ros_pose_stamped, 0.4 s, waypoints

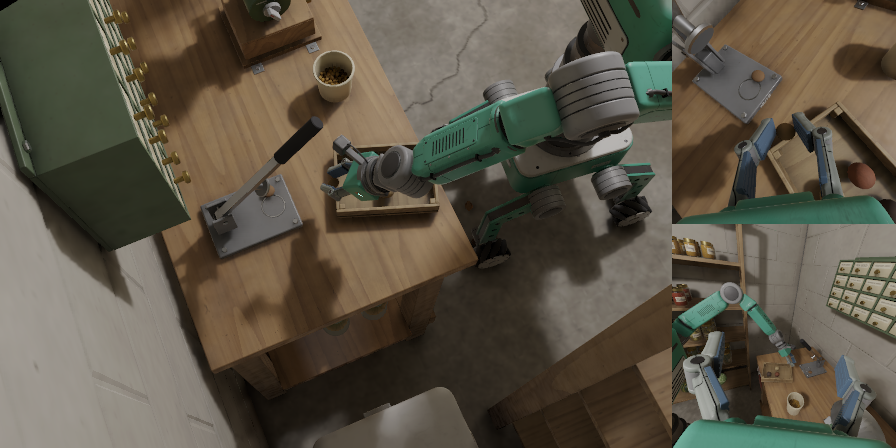R 425 -233 545, 29 95 -10, 95 -30 -10, 116. L 663 172 85, 52 -41 -75, -63 -78 0, 23. Camera 765 721 1425, -6 -33 -94, -96 29 -4
right_pose: {position: {x: 0.4248, y: -0.2326, z: 0.5449}, orientation: {x: -0.617, y: -0.411, z: -0.518, w: 0.427}}
right_gripper: {position: 0.1160}
left_pose: {position: {x: 0.6634, y: 0.1715, z: 0.0848}, orientation: {x: 0.883, y: -0.309, z: 0.333, w: 0.118}}
left_gripper: {position: 0.0232}

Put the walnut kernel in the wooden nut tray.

right_pose: {position: {x: 0.4247, y: -0.2332, z: 0.5448}, orientation: {x: -0.617, y: -0.411, z: -0.518, w: 0.427}}
left_pose: {position: {x: 0.6122, y: 0.1575, z: 0.0488}, orientation: {x: 0.933, y: -0.222, z: 0.275, w: 0.066}}
left_gripper: {position: 0.0217}
